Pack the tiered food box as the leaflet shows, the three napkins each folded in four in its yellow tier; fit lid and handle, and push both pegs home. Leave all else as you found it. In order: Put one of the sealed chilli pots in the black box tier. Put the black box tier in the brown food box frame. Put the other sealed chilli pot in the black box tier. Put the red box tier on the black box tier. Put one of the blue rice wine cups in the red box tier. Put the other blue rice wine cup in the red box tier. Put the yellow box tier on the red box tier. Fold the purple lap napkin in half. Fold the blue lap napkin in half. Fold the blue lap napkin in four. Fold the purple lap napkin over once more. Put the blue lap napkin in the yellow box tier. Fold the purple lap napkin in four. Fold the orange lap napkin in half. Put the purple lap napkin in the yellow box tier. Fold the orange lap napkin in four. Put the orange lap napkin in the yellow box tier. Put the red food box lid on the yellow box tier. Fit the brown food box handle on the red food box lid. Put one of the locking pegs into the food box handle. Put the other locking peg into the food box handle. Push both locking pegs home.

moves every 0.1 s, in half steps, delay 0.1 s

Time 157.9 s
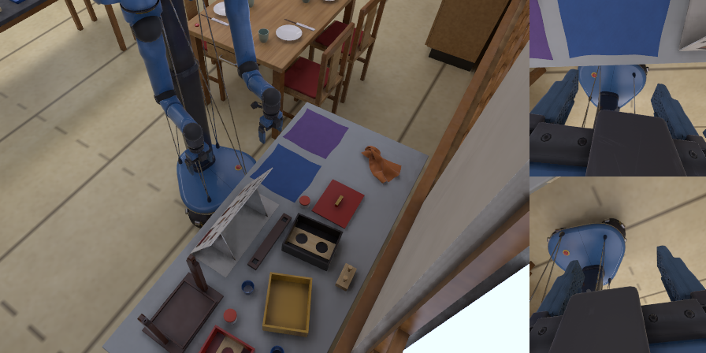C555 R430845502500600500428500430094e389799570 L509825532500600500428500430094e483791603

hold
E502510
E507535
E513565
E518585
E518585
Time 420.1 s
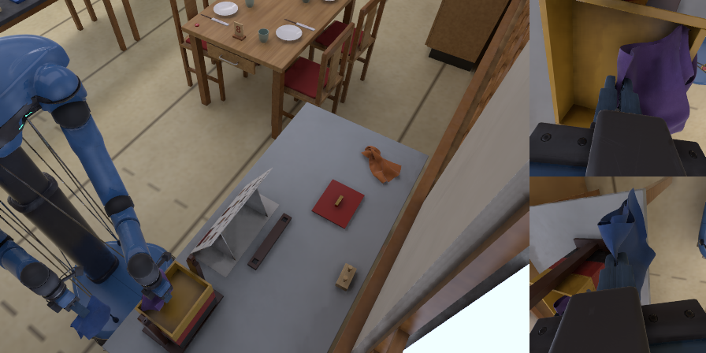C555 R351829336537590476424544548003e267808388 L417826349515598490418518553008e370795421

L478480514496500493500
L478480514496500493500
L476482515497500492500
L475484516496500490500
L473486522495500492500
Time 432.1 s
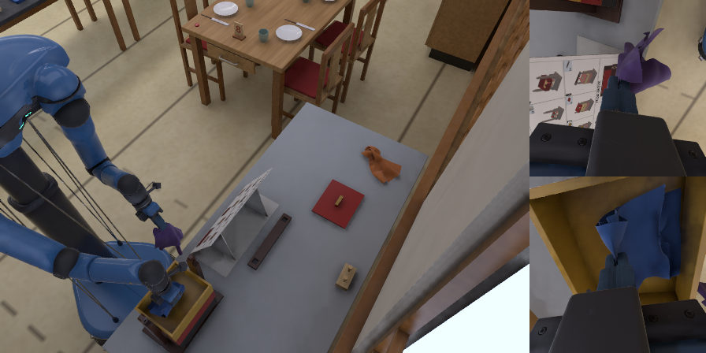C555 R424831346509599494417511555003e342791365 L405826416536590476425544549002e332809479

hold
hold
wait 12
R502502496501500502500
R504506495502500503500
R506510491503500505500
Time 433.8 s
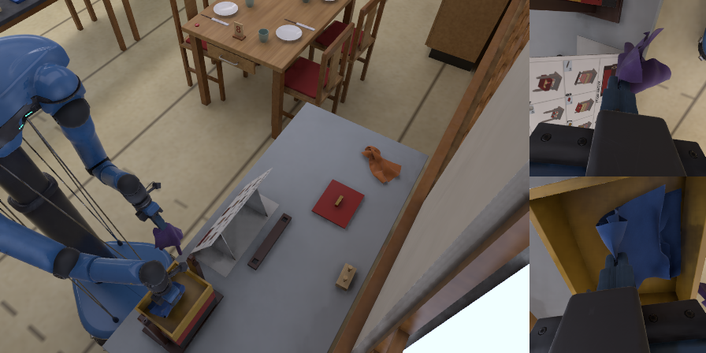C555 R424832346508600495417509555003e343790365 L405826416536590476425544549002e332809479

R505512490503500505500
R507514488503500505500
R509516487504500507500
R510516486504500507500
R510514486503500505500
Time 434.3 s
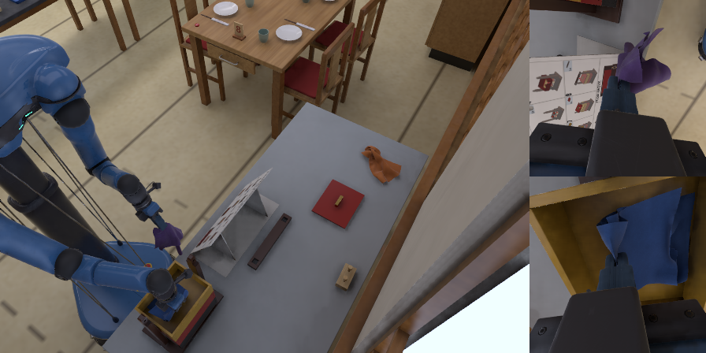C555 R426836343502600498416503555003e347786362 L405826416536590476425544549002e332809479

R508514490502500503500
R505512492
R506510494
R504508495
R502506496
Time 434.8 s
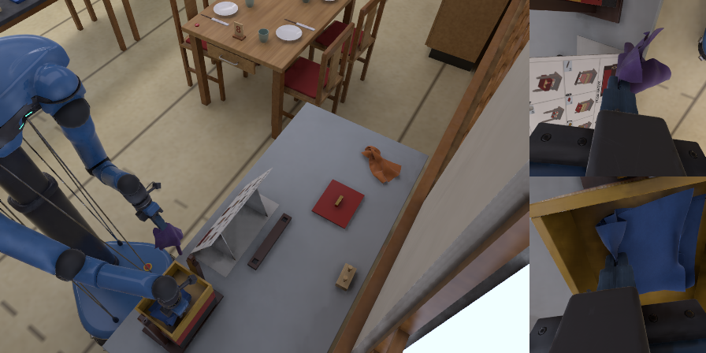C555 R428839340500600500416500555003e350782360 L405826416536590476425544549002e332809479

R503506498
hold
hold
R500500500
hold
hold
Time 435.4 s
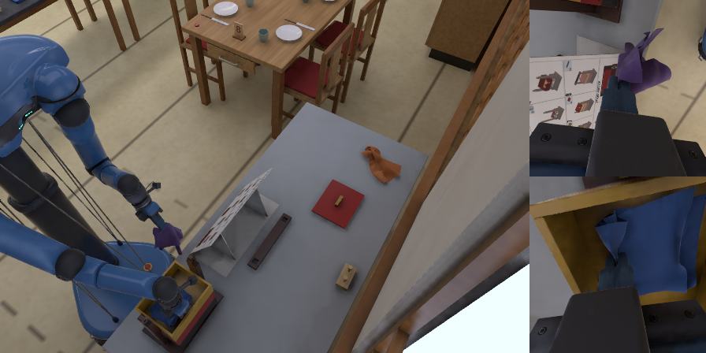C555 R429840340500600500416500555003e351781360 L405826416536590476425544549002e332809479

hold
hold
R500500500
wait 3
R500500500500500500509
R500502500
R499504498500500500510
R499502498500500500505
hold
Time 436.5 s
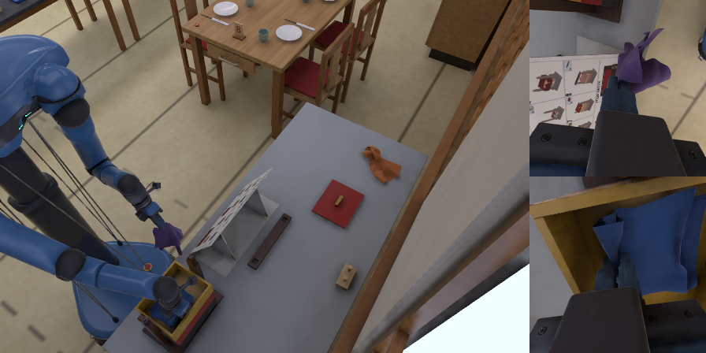C555 R428840340500600500416500555013e351781360 L405826416536590476425544549002e332809479

R498498501
hold
hold
R500498500500500500506
hold
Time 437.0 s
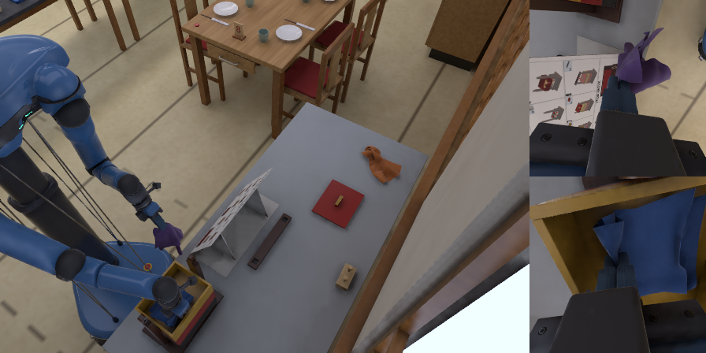C555 R428840340500600500416500555006e351782360 L405826416536590476425544549002e332809479

R500496500500500500512
R500494500
R500494500500500500507
R500490500
R502488499
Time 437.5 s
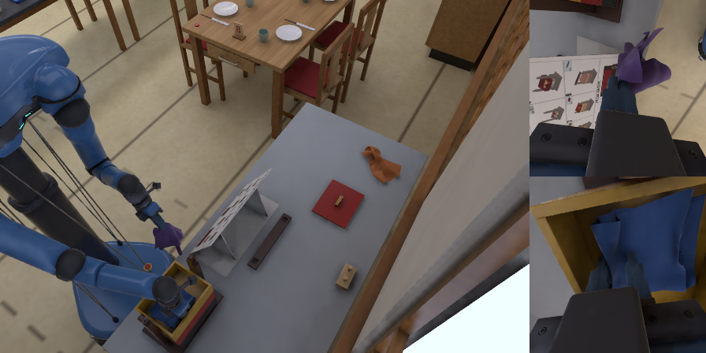C555 R428838340500600500416500555022e351781360 L405826416536590476425544549002e332809479

R502484499
R500480500
R500478500
R500478500500500500503
R500478500
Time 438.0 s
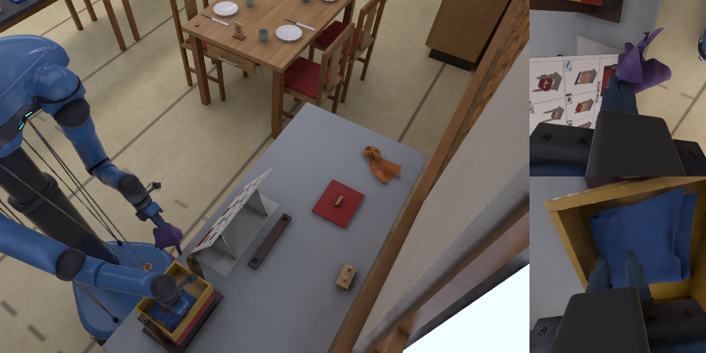C555 R429834340500600500416500555022e351781360 L405826416536590476425544549002e332809479

R500478500500500500505
R497474502498500497500
R492472505495500492500
R483470511491500487500
R478468514489500483500
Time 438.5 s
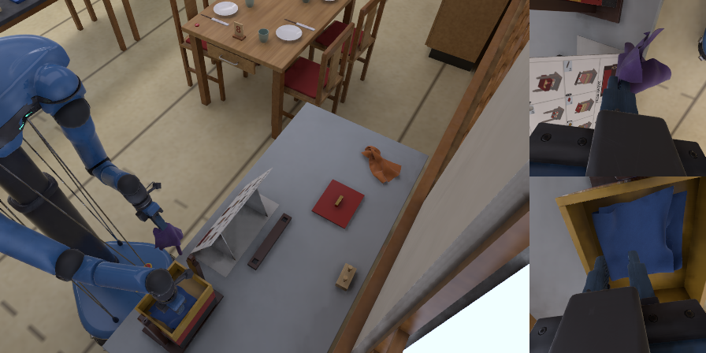C555 R428827340505600497416506555027e349783360 L405826416536590476425543549002e332809479

R475468513489500483500
R479472511490500485503
R485478510492500488500
R488484508495500492500
hold
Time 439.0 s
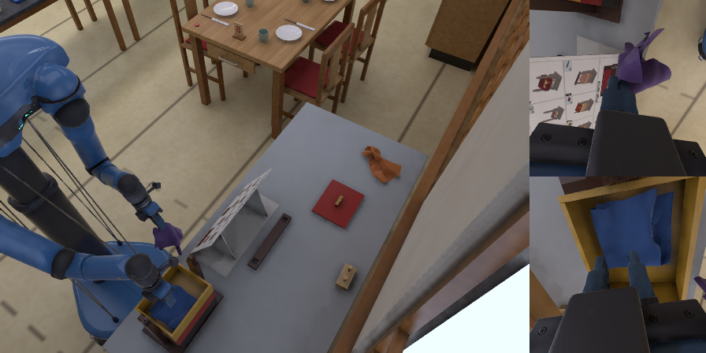C555 R422819344519597488418523553027e339793365 L405826416536590476425544549002e332809479

hold
hold
R500498500
hold
hold
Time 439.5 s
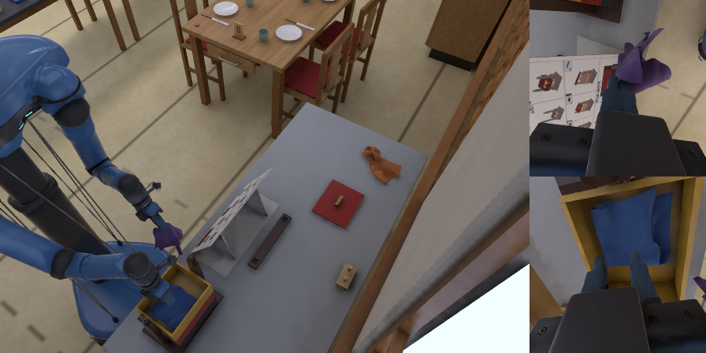C555 R422818344520597487419523553030e338794366 L405826416536590476425544549002e332809479

hold
R490500504498502497500
R478500507497502495500
R467498512494500494500
R459498514493500493503
R453498516495500492500
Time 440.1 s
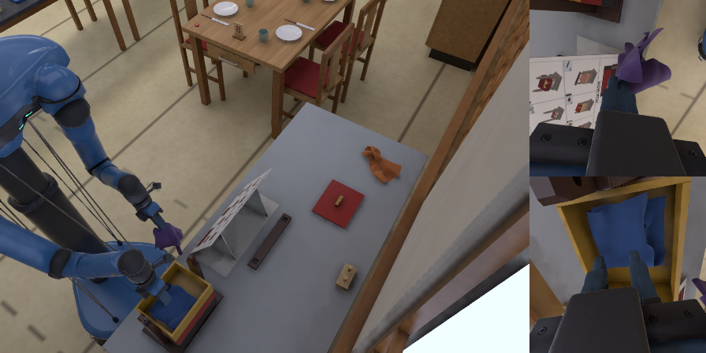C555 R418818345523596485420528553030e333797368 L405826416536590476425543549002e332809479

R450498518494500490500
R449498516494500490500
R449500516494500490500
R448502514495500492500
R444502509495500492500
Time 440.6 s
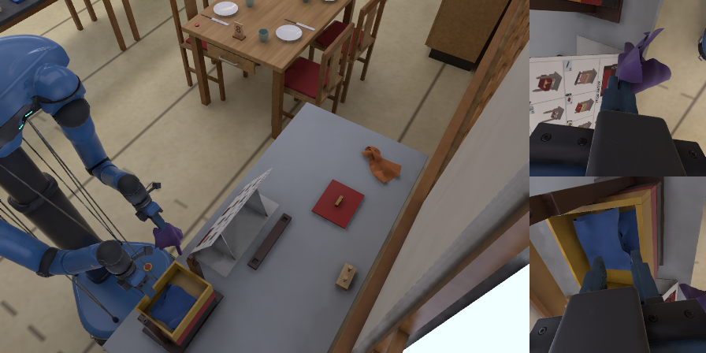C555 R404818350532592479423539551033e317805372 L405826416536590476425544549002e332809479

R442506502496500493500
R439512494
R436516486
R435520480
R436520477498500501500
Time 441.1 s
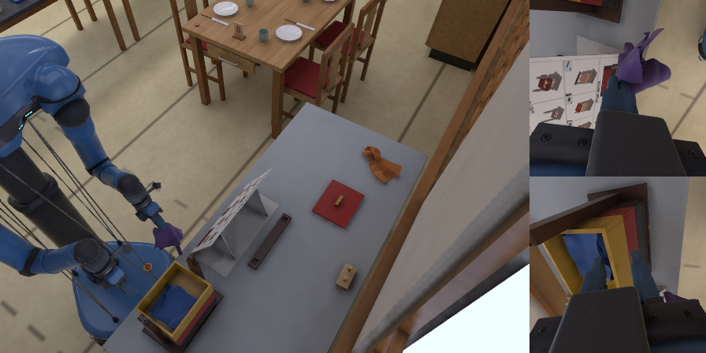C555 R385821350536590476425544550033e295811375 L405826416536590476425544549002e332809479

R436520477
R435520480
R438518480500502500500
R442518480
R449516483
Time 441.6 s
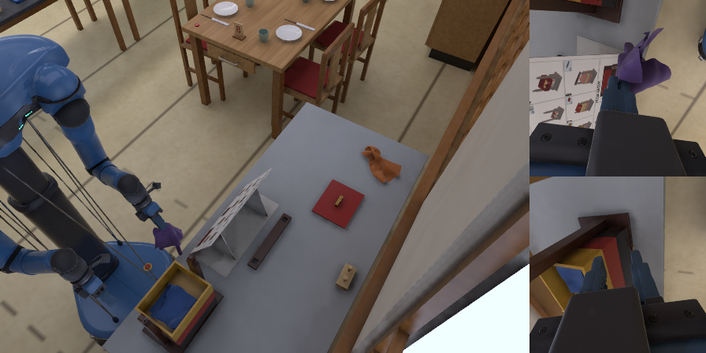C555 R369826345536590475425544550033e280811378 L405826416536590476425544549002e332809479

R458512486
R469510489
R482504495
hold
R500500500
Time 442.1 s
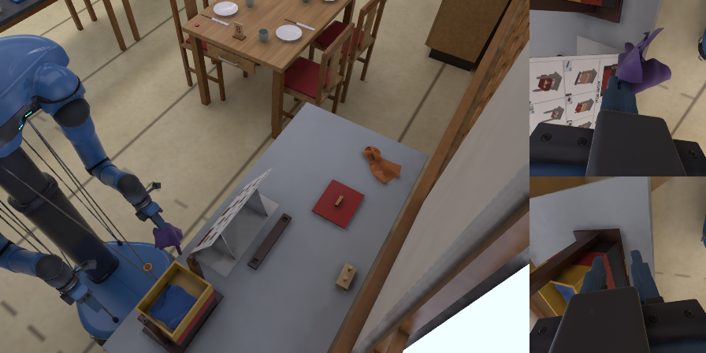C555 R359829341536590475425544550033e270810382 L405826416536590476425544549002e332809479

hold
hold
B500502500
B500505500
R501500502 B501509500
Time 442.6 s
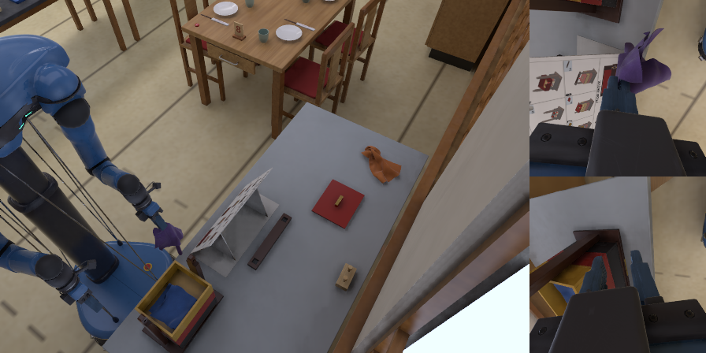C555 R359829341536590475425544550033e271810383 L405826416536590476425544549002e332809479

B501513500
B501517500
B501520500
B502523500
B502527500
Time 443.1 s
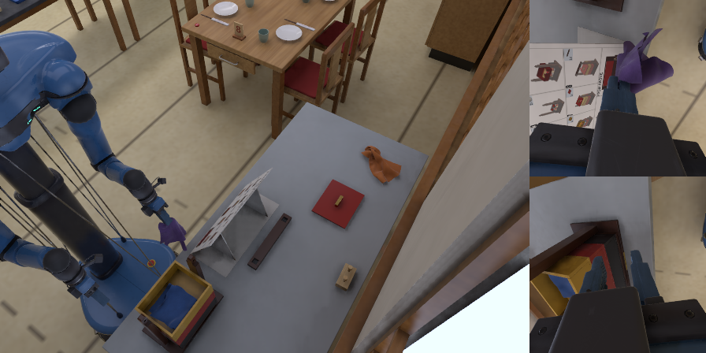C555 R365829349536590475425544550033e277810391 L411826423536590476425544549002e339809487

B502530500
B502533500
B503536500
B503540500
B503543500
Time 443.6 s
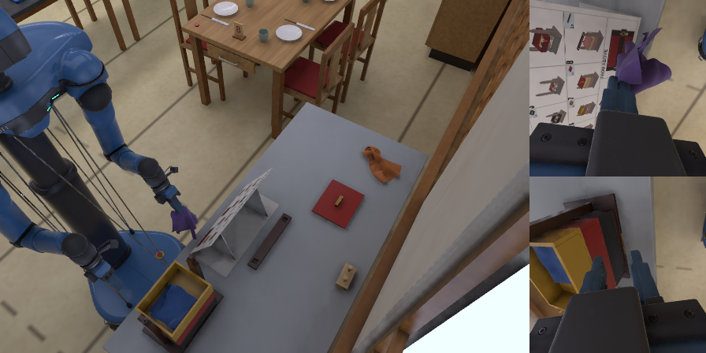C555 R374829361536590475425544550033e286810403 L421826436536590476425544549002e347809499

B503545501
B503547501
B503550500
B504552500
B504554500
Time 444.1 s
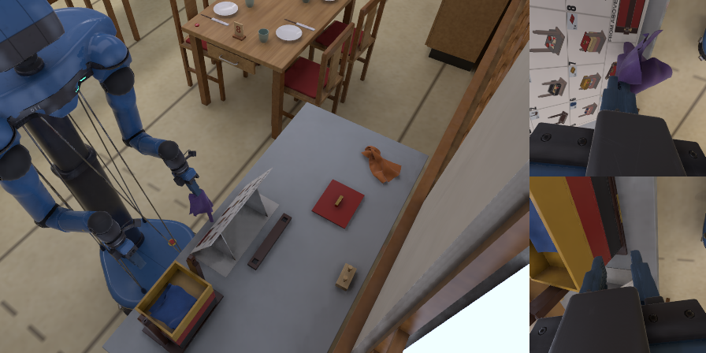C555 R392829384536590475425544550033e305810428 L438826459536590476425544549002e367809524

B504556500
B504558500
B504559500
B504560500
B505562500
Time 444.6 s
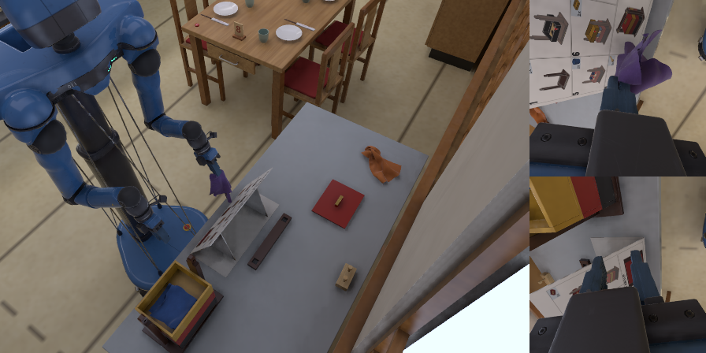C555 R409829407536590475425544550033e321810448 L456826482536590476425544549002e382809545

B505563500
B504563501
B504563501
B504563500
B505564500
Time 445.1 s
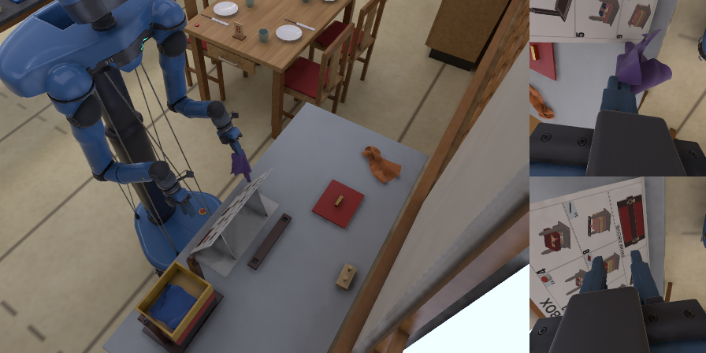C555 R433829438536590475425544550033e346810482 L479826512536590476424544549002e408809578

B505564500
B504563500
B504562500
B504561500
B504560500
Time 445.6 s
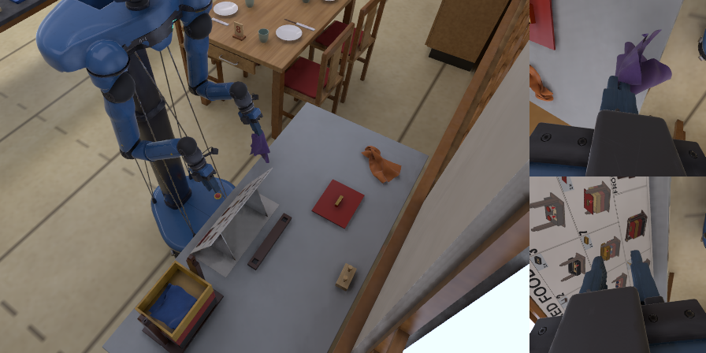C555 R452829463536590475425544550033e363810504 L498826538536590476424543549002e425809601

L499498498 B504559501
B504558501
B504556500
B504554500
B504552500
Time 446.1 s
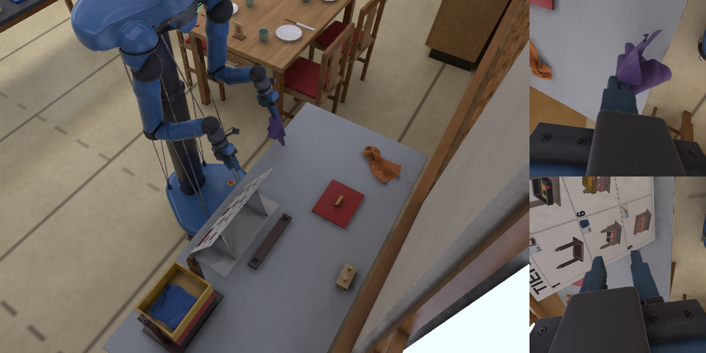C555 R472829490536590475425544550033e383810530 L518826564536590476424544549002e444809627

B504549500
B503547500
B503545500
B503542500
B503538500
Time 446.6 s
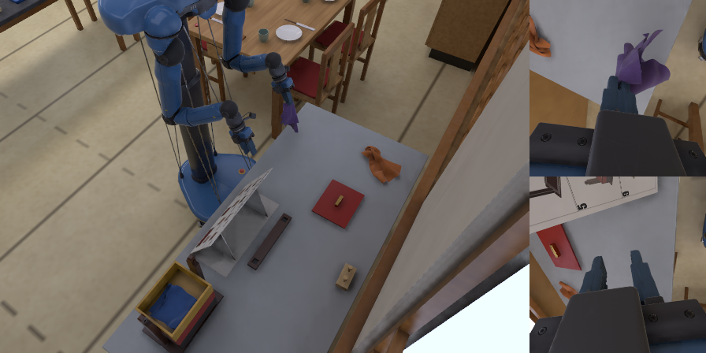C555 R489829511536590475425544550033e400810552 L535826586536590476424544549002e461809648

B502536500
B502533500
B502530500
B502526500
B502523500
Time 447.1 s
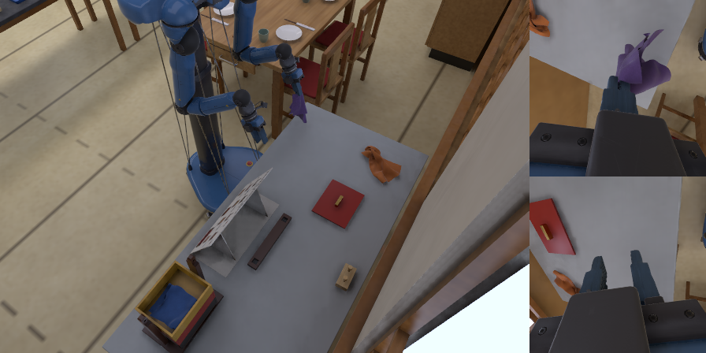C555 R500829527536590475425544550033e412810567 L546826601536590476424544549002e473809664

B502519501
B501516501
B500512500
B500508499
B501505500
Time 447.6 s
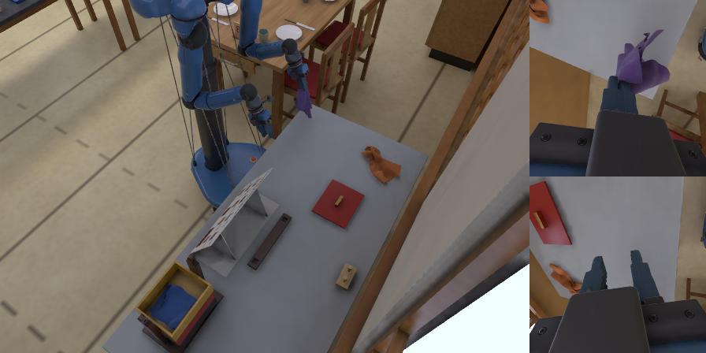C555 R507829535536590475425544550033e418810576 L553826610536590476424543549002e479809673

hold
hold
hold
hold
hold
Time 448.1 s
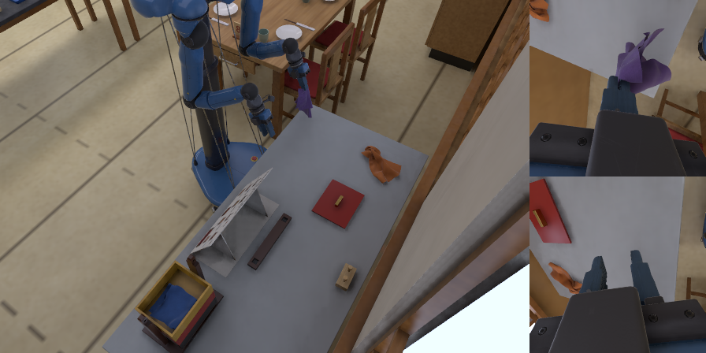C555 R508829536536590475425544550033e419810576 L553826610536590476424543549002e480809673

hold
hold
hold
hold
hold
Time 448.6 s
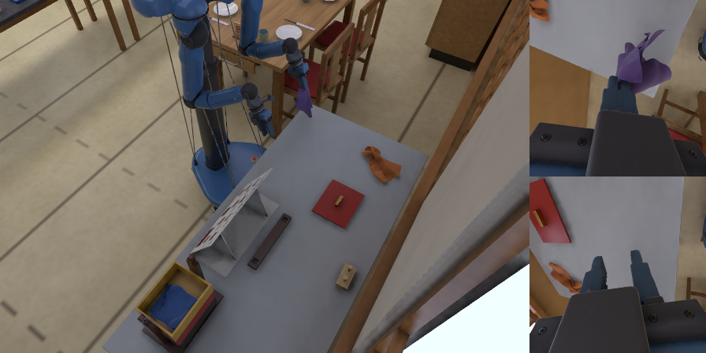C555 R507829536536590475425544550033e419810576 L553826610537590476424544549002e480809673

hold
hold
hold
hold
hold
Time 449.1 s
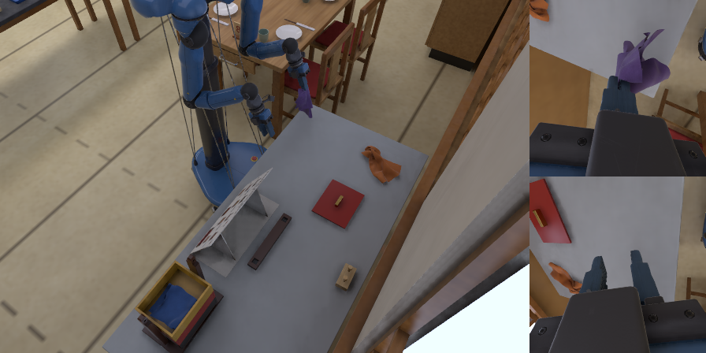C555 R507829536536590475425544550033e419810576 L553826610537590476424544549002e480809673

hold
hold
hold
hold
hold
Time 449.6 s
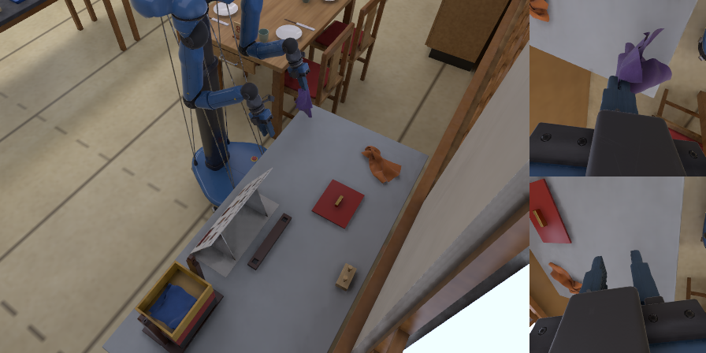C555 R507829536536590475425544550033e419810576 L553826610537590476424544549002e480809673

hold
hold
hold
hold
hold
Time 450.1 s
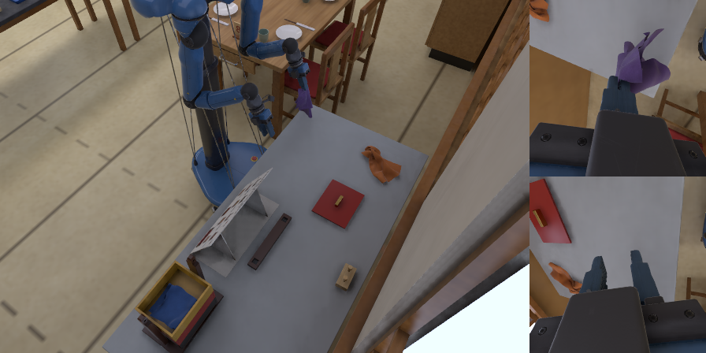C555 R507829536536590475425544550033e419810576 L553826610537590476424544549002e480809673

hold
hold
hold
hold
hold
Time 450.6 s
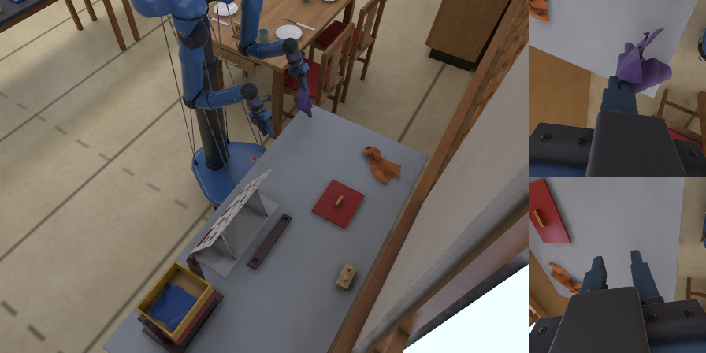C555 R507829536536590475425544550033e419810576 L553826610537590476424544549002e480809673

hold
hold
hold
L499500498
L501500490498494501500
L502500480496486505500
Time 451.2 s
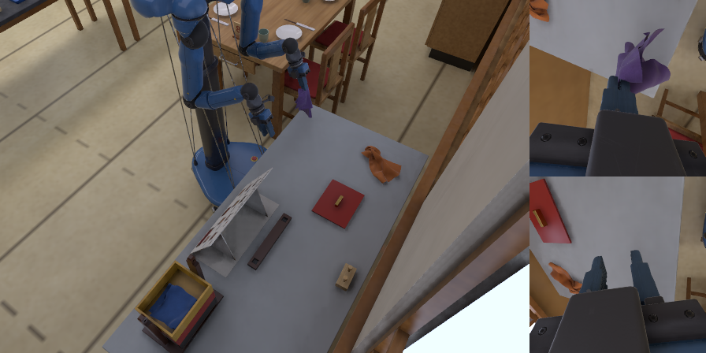C555 R507829536536590475425544550033e419810576 L553826610537590476424544548002e480810673

L502500470495480508500
L504502462494476509500
L506502456494470509500
L505500452492468510500
L504500450490468511500
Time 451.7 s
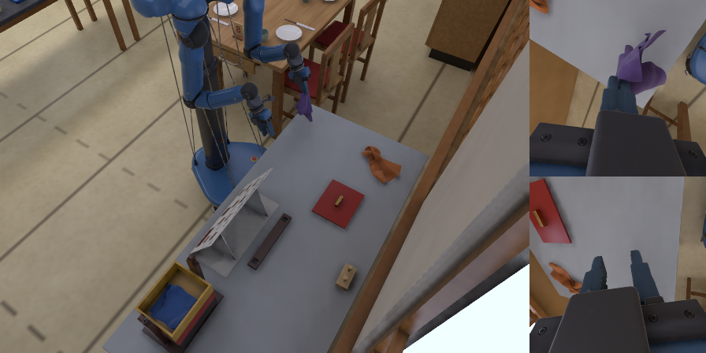C555 R507829536536590475425544550033e419810576 L554827600535592480412539527002e489811665

L504500450490468511500
L504500450492466510500
L506502449492466510500
L506502449490468511500
L504500450490468511500
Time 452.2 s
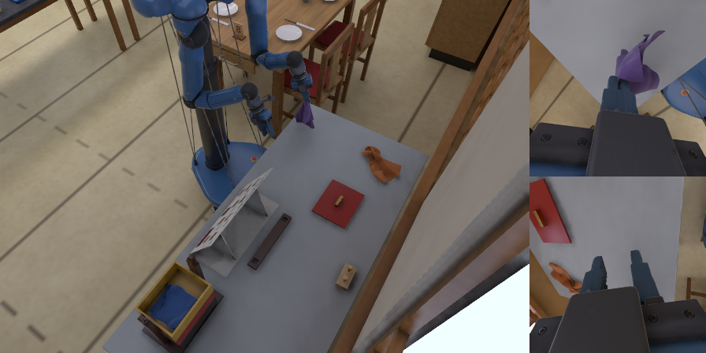C555 R507829536536590475425544550033e419810576 L555827586532593483405531494002e498811653

L504500450490468511500
L504502450490468511500
L504502450493466511500
L504500450493466511500
L506502454490468511500
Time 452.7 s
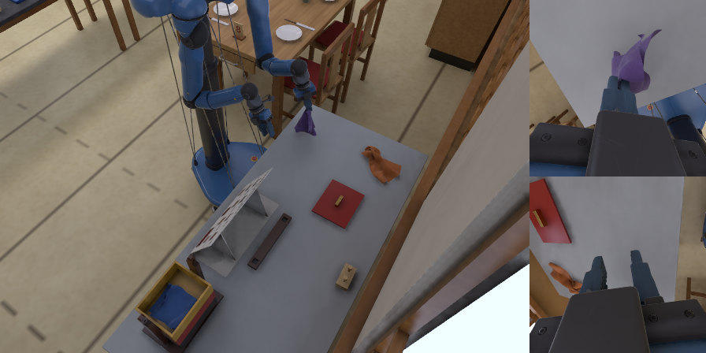C555 R507829536536590475425544550033e419810576 L556828572527595485410519462002e505808640

L507506458492468510500
L509514466493468511500
L513522475497468514500
L519532488500468514500
L521538499500468514500
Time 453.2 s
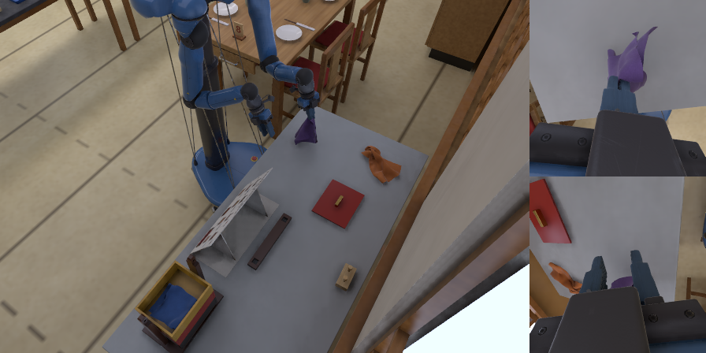C555 R507829536536590475425544550033e419810576 L559832562520597488425507435002e510805632

L523542507501470516500
L521544511502474515500
L521542515501480513500
L521538518497486511500
L518536522498492508500
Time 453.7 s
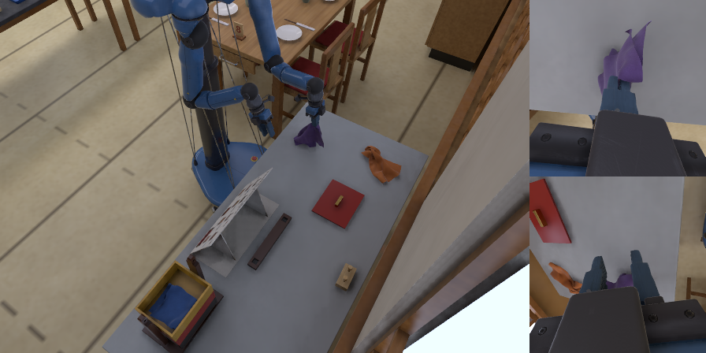C555 R507829536536590475425544550033e419810576 L565844565508599493442499418002e514804632

L516534525498496508500
L518532524495500508500
L516532525497500507500
L516530525497500507500
L516530525497500507500
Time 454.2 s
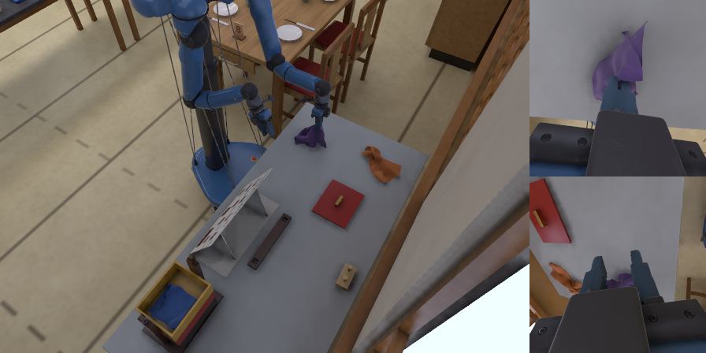C555 R507829536536590475425544550033e419810576 L570853571501600491445493417002e516804636

L515530524496500505500
L516530525497500507500
L516530525495500508500
L518528524494502506500
L516528525496502505500
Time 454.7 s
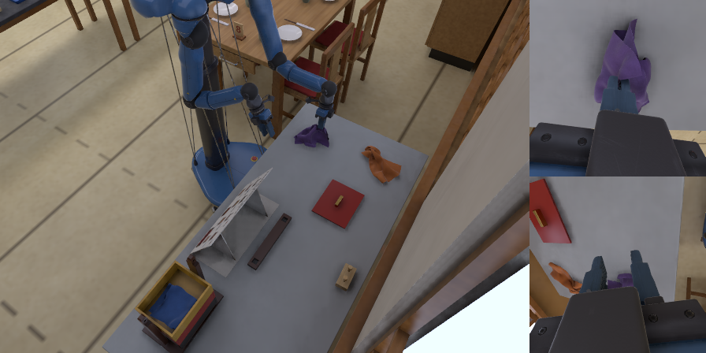C555 R507829536536590475425544550033e419810576 L575862578494599487445486417002e518805639

L517526527496500505500
L516524525494500506500
L516522525494500506500
L515518524493500504500
L515516524495500503500
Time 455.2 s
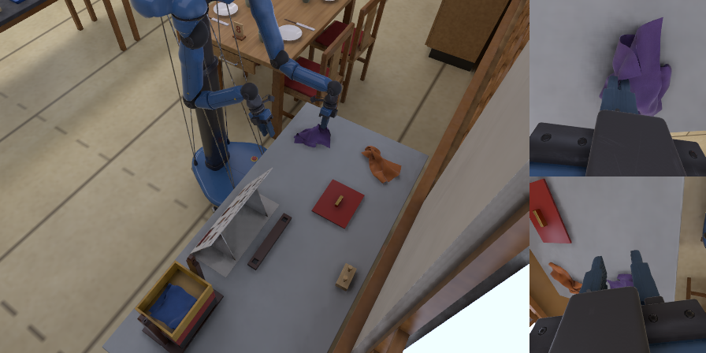C555 R507829536536590475425544550033e419810576 L579869584489598483446479419002e521804641

L514516522495500503500
L514514522495498503500
L514514522495500503500
L514512522495500503500
L514512522495500503500
